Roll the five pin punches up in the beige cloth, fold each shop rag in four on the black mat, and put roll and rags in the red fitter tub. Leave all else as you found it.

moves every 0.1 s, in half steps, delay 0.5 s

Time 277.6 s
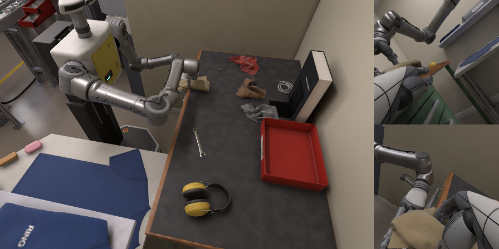C551 R504718508492600502523500597056t513514634i524585635m507588636r489587632e467666403 L487750516501577436498564577038t531395601i529348608m505335610r481343605e406739587

Rt501517498
Rt501517498
Rt501517498 L499496498
Rt501517498 L498492496
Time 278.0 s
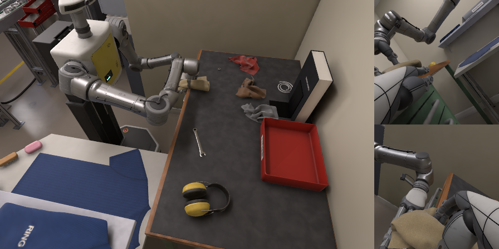C551 R504718508492600502523500597056t513514634i524585636m507587635r489587632e467666403 L487750516501577436498564577038t531395601i529348608m504334610r481343605e406739587

Rt501517498 L498490496
Rt501517498 L500490496
Rt501517498 L500488496
Rt501517498 L500488496
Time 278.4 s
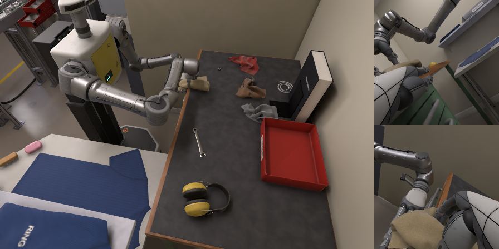C551 R504718508492600502523500597055t513514634i524584635m507587635r489587632e467666403 L487750516501577436498564577038t531395601i529348608m505334610r481343605e406739587

Rt501517498 L498490496
Rt501517498r500498499
Rt501517498r500498499
Rt501517498
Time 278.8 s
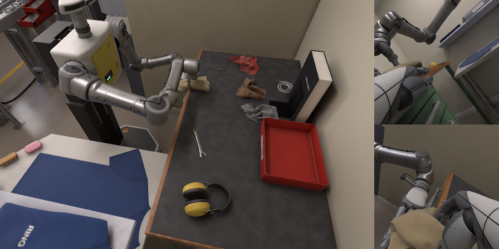C551 R504718508491600502523500597055t513514634i524584635m507587635r489587632e467666403 L487749515501577436498564577038t531395601i529348608m505334610r481344605e406739587

Rt501517498r500498500 Lm499500500r499500499
Rt501517498
Rt501517498 Lr499499498
Rt501517498
